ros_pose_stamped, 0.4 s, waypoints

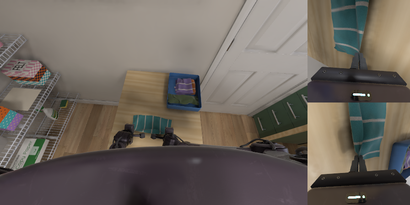R 330 -101 786, 45 -6 -89, 88 -12 46, 3. L 360 128 786, 45 -7 -89, -88 12 -46, 3. Base. Camera 119 -3 1589, 49 -2 -87, -4 -100 0
right_pose: {position: {x: 0.3296, y: -0.1013, z: 0.7862}, orientation: {x: 0.732, y: 0.639, z: 0.155, w: 0.176}}
right_gripper: {position: 0.0026}
left_pose: {position: {x: 0.3599, y: 0.1283, z: 0.7863}, orientation: {x: -0.638, y: 0.734, z: -0.178, w: 0.152}}
left_gripper: {position: 0.0025}
base: {forward: 0.0000, left: 0.0000, turn_left: 0.000}

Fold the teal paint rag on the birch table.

right_pose: {position: {x: 0.3269, y: -0.1010, z: 0.7838}, orientation: {x: 0.731, y: 0.639, z: 0.157, w: 0.183}}
right_gripper: {position: 0.0000}
left_pose: {position: {x: 0.3580, y: 0.1293, z: 0.7841}, orientation: {x: -0.637, y: 0.732, z: -0.182, w: 0.157}}
left_gripper: {position: 0.0000}
base: {forward: -0.0001, left: 0.0001, turn_left: 0.000}
